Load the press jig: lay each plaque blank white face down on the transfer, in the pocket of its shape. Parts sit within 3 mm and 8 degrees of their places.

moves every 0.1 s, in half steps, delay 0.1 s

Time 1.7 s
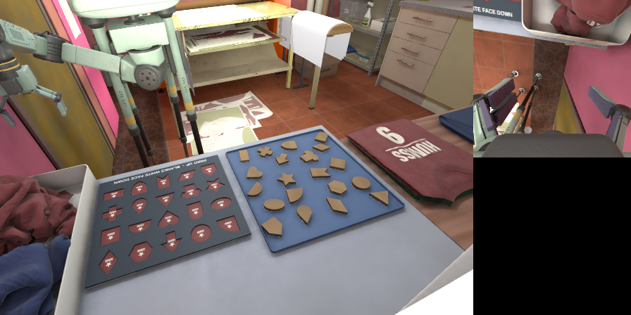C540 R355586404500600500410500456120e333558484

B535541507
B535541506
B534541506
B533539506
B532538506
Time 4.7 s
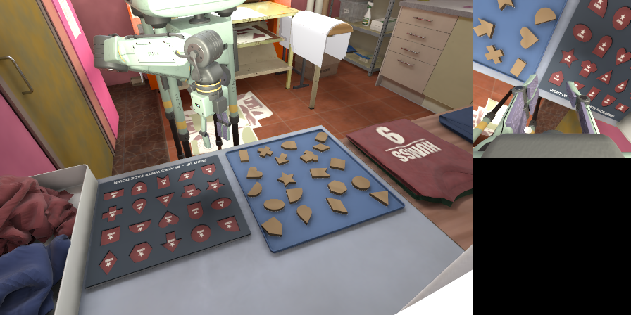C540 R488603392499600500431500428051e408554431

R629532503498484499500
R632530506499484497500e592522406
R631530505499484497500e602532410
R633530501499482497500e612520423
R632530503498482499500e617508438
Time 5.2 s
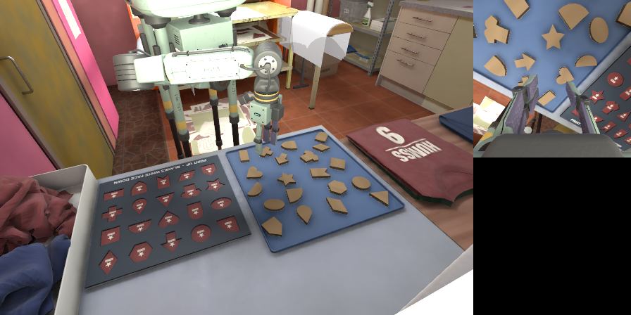C540 R524611394499600500443500418051e435559407

R631530505498484499500e617508450
R633532504499484497500e624512458
R630530502499484497500e624516470
R632530503499484497500e626520478
R617528503498486499500e612518489
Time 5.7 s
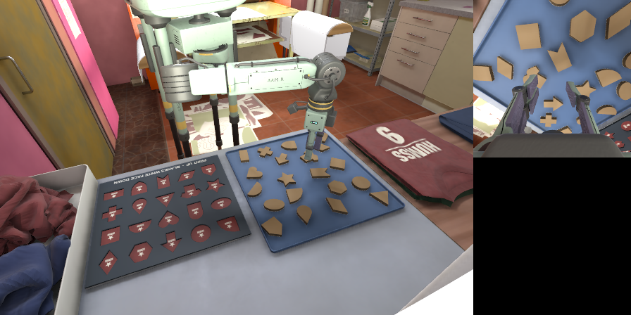C540 R560620395499600501457500410051e470562396

R595524502498488499500e593514498
R561514500499492497500e558512500
R534506497499496497500
R512502496
hold
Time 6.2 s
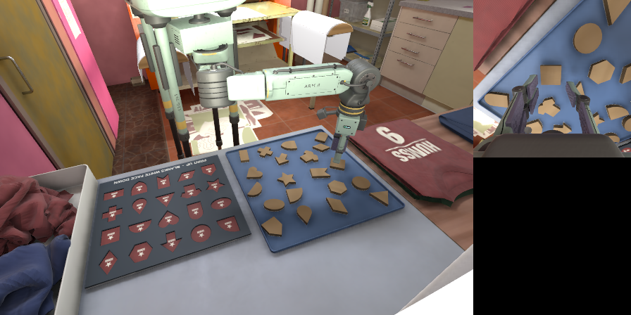C540 R575623396500600500463500407051e485565396

hold
R500500500
R502502501
R506516501
R511530502
R509532501
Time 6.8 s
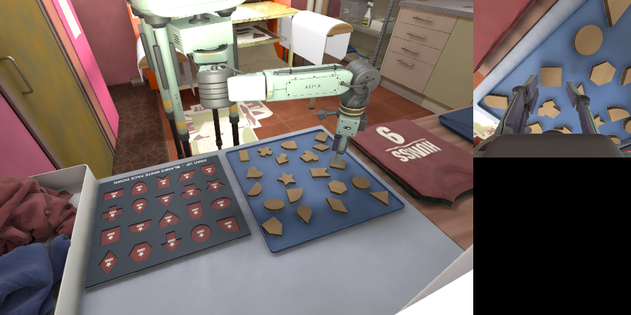C540 R576626396500600500462500407051e486567396

R503526499
R498518499
R498512499498500499486
R500506500
hold
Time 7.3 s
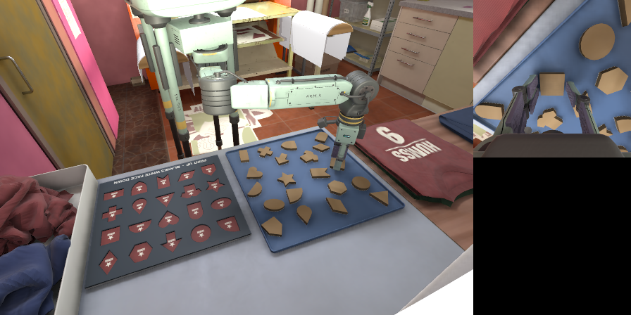C540 R576631396500600500463500407048e486569395

hold
hold
hold
R500498500500500500493
R500486500
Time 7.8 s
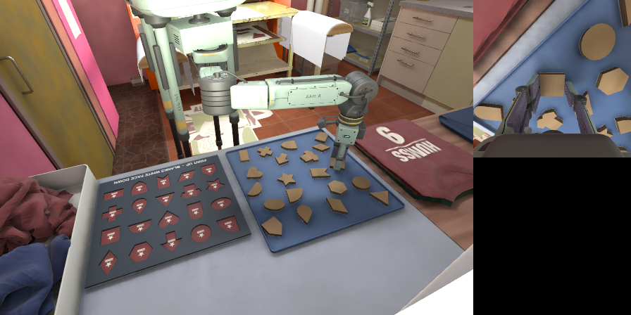C540 R577631396500600500463500407043e486569395

R498472499500500500504e500482504
R492468498500498500500e492478505
R479470492
R450476482502494501500
R420480470502490501500
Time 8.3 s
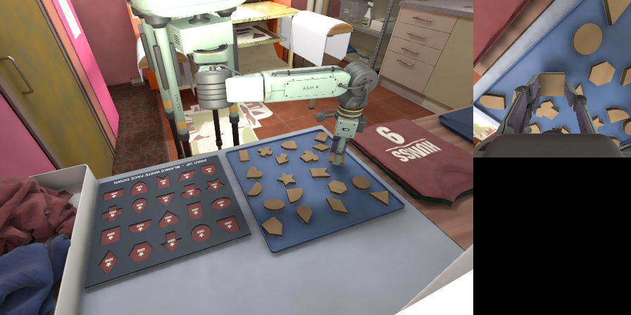C540 R571624394500600500465500406043e480565396

R395486462500486500500e398494501
R379492457499486502500e387494509
R372496453501484503500e383502515
R375500455502484501500e389510521
R374500454502486501500e391512530
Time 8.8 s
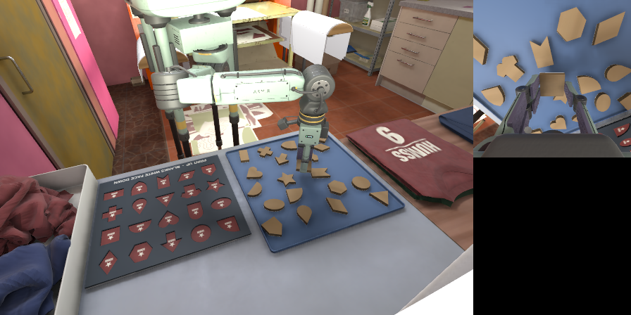C540 R539622382500600500478500402043e449566399

R372500453500486500500e397514535
R374502454499484502500e406514539
R372500453501484503500e410514544
R374500454501484503500e421514546
R375500455499486502500e427518547
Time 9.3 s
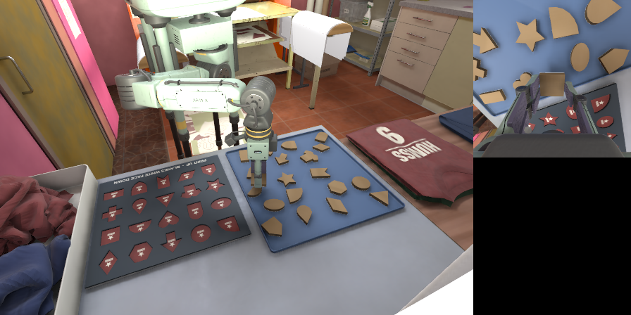C540 R503621369500600500493500400043e423570410

R374500454500486500500e433516548
R372500453500484500500e440514548
R372500453499484502500e453510542
R375500455499484502500e461512537
R375500455499486502500e470508531
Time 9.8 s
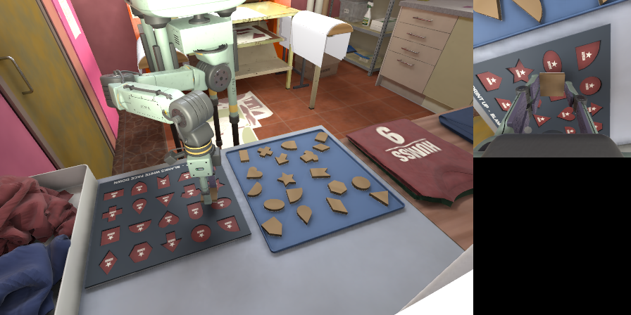C540 R468621356501600500508500400043e408574422

R372500453499486502500e473508528
R374500454499484502500e483504520
R374502454499484502500e488502516
R375502452499484502500e495506504
R378506454499484502500e501508494
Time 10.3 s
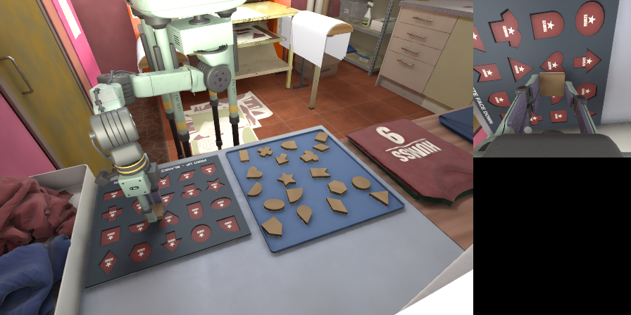C540 R433622344501600500522500403043e403576427

R389514459499486502500e506504490
R409518466499490502500
R442520476499492502500
R472524485
R494514491
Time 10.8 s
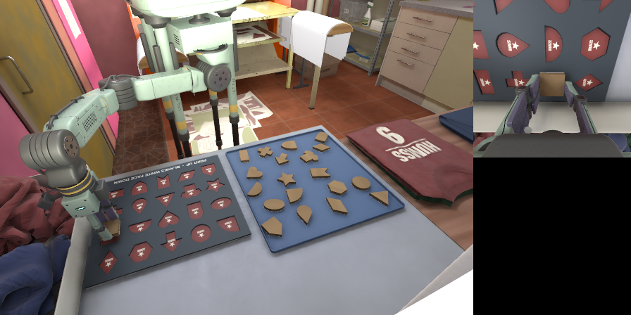C540 R411627336501600501531500405043e405579425

R499504497
hold
hold
R501508498
R499514497
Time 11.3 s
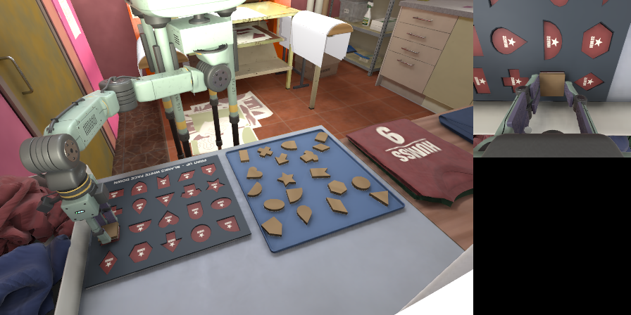C540 R411628336500600500531500405043e405580425

R498516499
R500514500
hold
hold
R500502500500500500510
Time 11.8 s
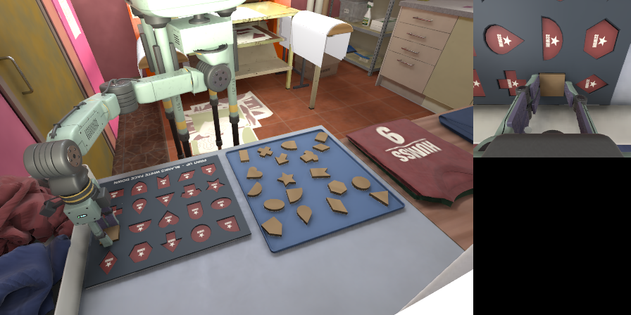C540 R411630335500600500531500405043e404581425

R500502500500500500505
hold
hold
R500496500
R500486500
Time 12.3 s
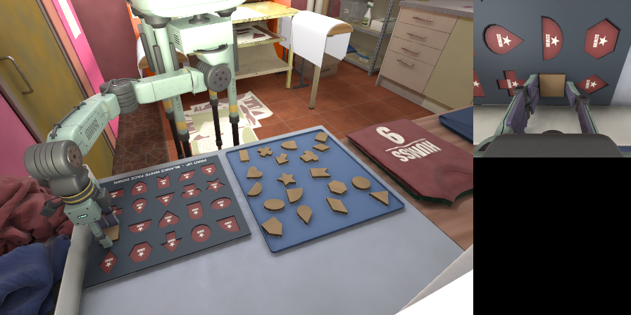C540 R411630335500600500531500405049e404581425

R503476499500500500495
R509472501
R520474505e502480501
R549478509500504500500e499482509
R581480514500508500500e501488503
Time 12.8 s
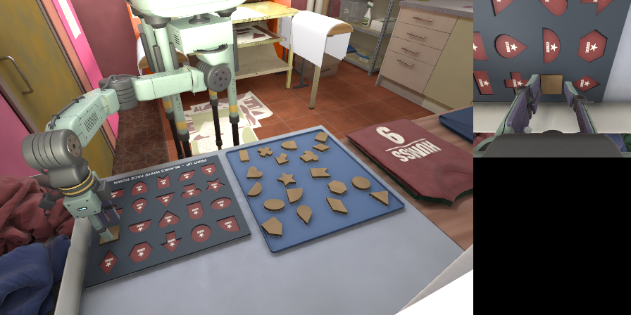C540 R417624336500600500530500405044e405577425

R607488521500510500500e503492499
R620492522500512500500
R626496523500512500500
R626498523500512500500e521496477
R628500524501512498500e527494472
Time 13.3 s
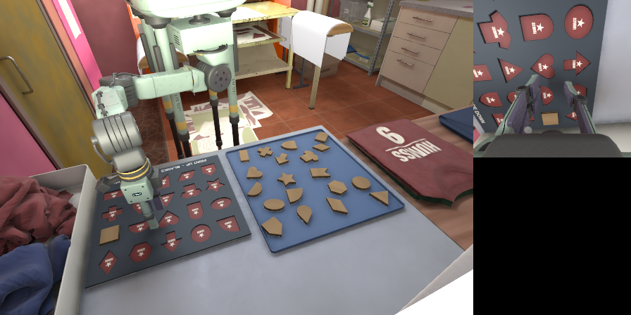C540 R449622342499600499519499402044e408576422

R628500524501512498500e534494467
R626502523501510498500e542494462
R629500522501510498500e548494459
R626498523501512498500e554494458
R628500524501512498500e562494456
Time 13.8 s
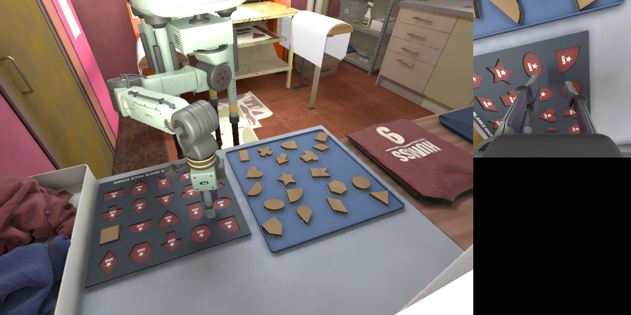C540 R485621349500600500508500400044e420574411

R624504524500512500500e565494458
R622506523500512500500e573496458
R610510520499510497500e566500465
R593516517499508497500e556502473
R563520512
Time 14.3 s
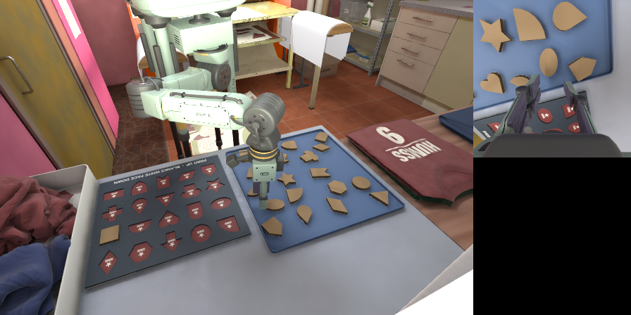C540 R516624355500600500498500400044e439573401

R529520506500502500500
R509514501
hold
hold
hold
hold
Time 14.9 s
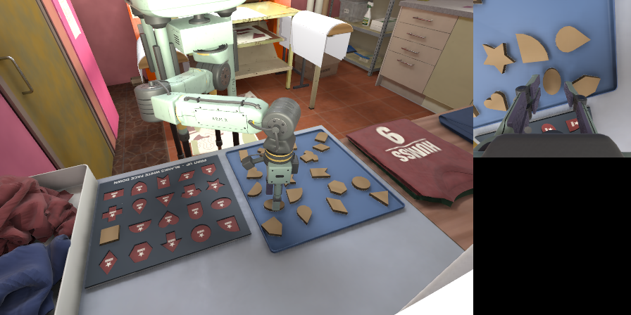C540 R520627356500600500497500400044e441574399

hold
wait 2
R497512501
R497524501
R500524500
R502514501500500500486
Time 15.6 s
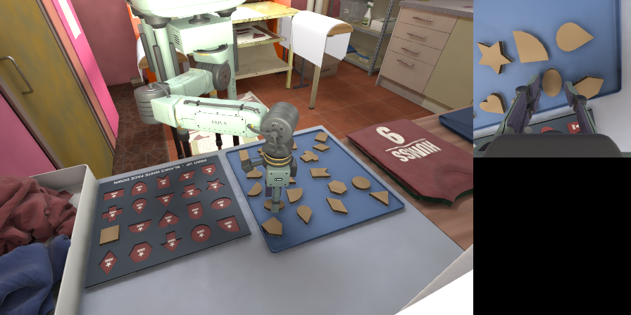C540 R520631356500600500497500400044e441576399

R502506501
hold
hold
hold
hold
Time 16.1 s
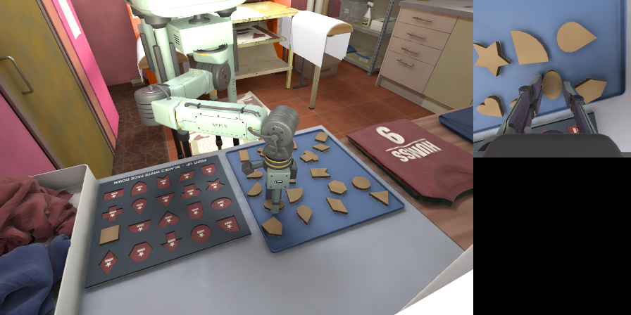C540 R520632356500600500497500400036e441577399

R500498500
R500484500
R498470499
R491466499500498500500
R480470502500494500500e485482510
R453474504501486498500e459482522
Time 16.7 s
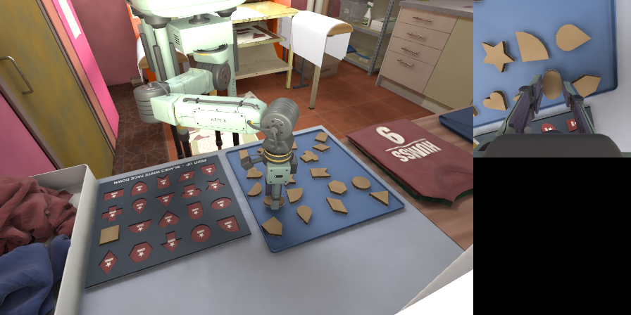C540 R519626356500600500499500400036e440574400

R421478506500480500500
R394488508500474500500
R384500509502468501500
R392508509502470501500e426512549
R411516507502476501500e441510544
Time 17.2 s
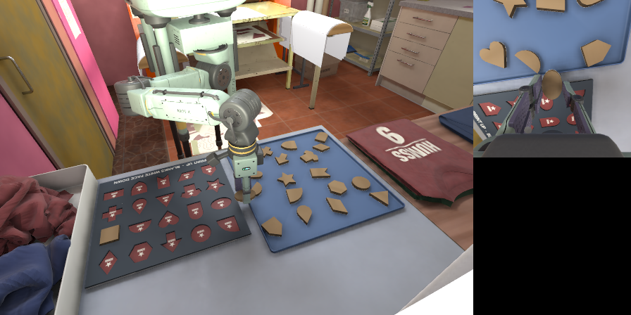C540 R494622358500600500522499402036e419575412

R441522504502484501500
R473526502
R490518501499498502500
R497506501
hold
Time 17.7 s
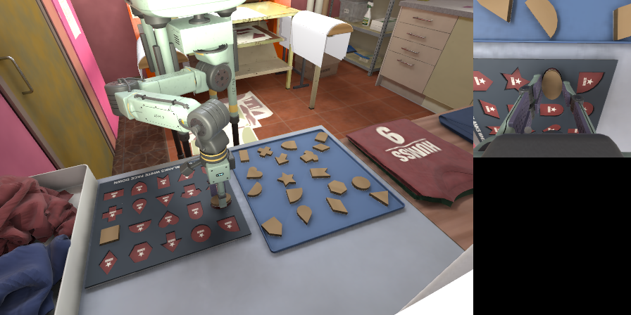C540 R483627359500600500532500405036e413578416

hold
R500506500
R500514500
R500516500
R500512500
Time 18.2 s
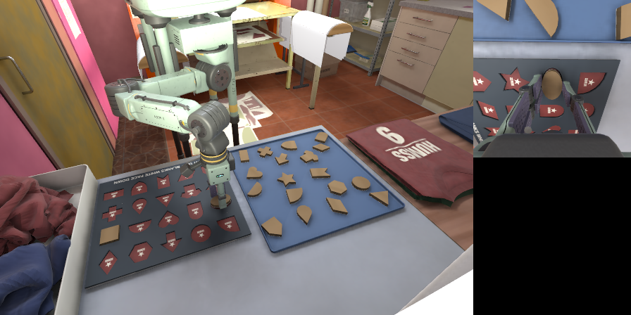C540 R482629359500600500532500405036e413579416

R500506500
hold
hold
R500500500500500500510
R500500500500500500506
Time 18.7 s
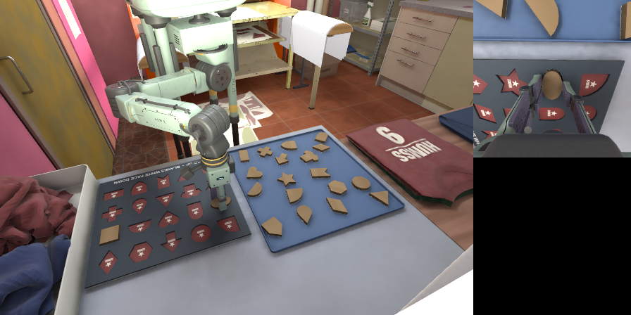C540 R482630359500600500531500405036e413580416

hold
hold
R500498500
R500488500
R501476498500500500514
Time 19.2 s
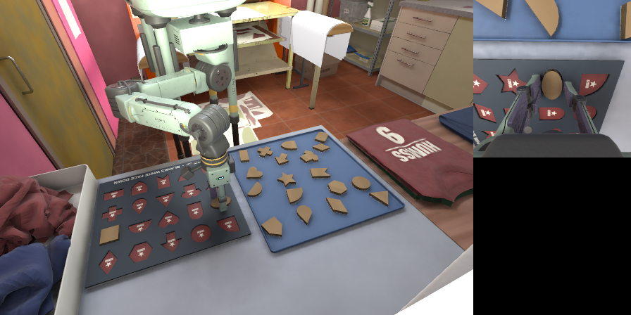C540 R482629359500600500531500405042e413579416

R507472500
R520474503500498500500
R550478507500492500500e530482478
R580482511500486500500e547484465
R601488515500484500500e561486457
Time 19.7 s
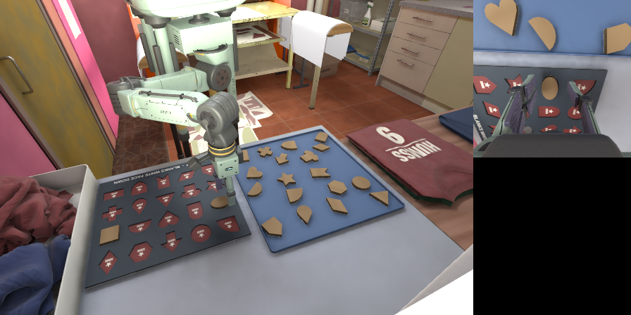C540 R493623360500600500537500407056e420575411

R614492516500482500500e572486455
R621496517500480500500e583494452
R623498517501480498500e591496455
R623500516501482498500e595498459
R621500517498482499500e598498466
